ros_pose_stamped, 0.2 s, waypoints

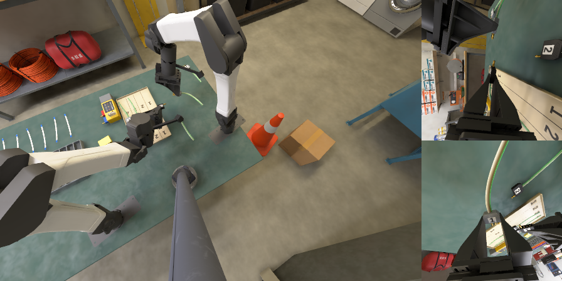R 325 -221 83, -3 34 -94, -78 58 23, 31. L 298 -103 93, 82 -47 -34, -29 17 -94, 9. Camera -118 -37 619, 27 -24 -93, -66 -75 0
right_pose: {position: {x: 0.3247, y: -0.2214, z: 0.0833}, orientation: {x: -0.430, y: 0.886, z: 0.161, w: 0.060}}
right_gripper: {position: 0.0312}
left_pose: {position: {x: 0.2981, y: -0.1029, z: 0.0926}, orientation: {x: -0.408, y: 0.708, z: -0.498, w: 0.289}}
left_gripper: {position: 0.0085}

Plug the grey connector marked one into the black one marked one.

right_pose: {position: {x: 0.2990, y: -0.2011, z: 0.0875}, orientation: {x: -0.524, y: 0.825, z: 0.207, w: 0.037}}
right_gripper: {position: 0.0209}
left_pose: {position: {x: 0.2982, y: -0.1029, z: 0.0927}, orientation: {x: -0.408, y: 0.709, z: -0.498, w: 0.290}}
left_gripper: {position: 0.0000}
